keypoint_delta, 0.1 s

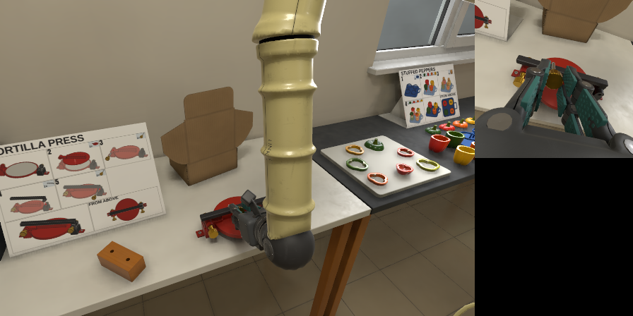R 11 481 505, -34 47 81, 92 0 39, 22. Base. Camera 621, 0 53 85, 100 0 0

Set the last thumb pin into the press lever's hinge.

R562545496504456521487456514 B500500500
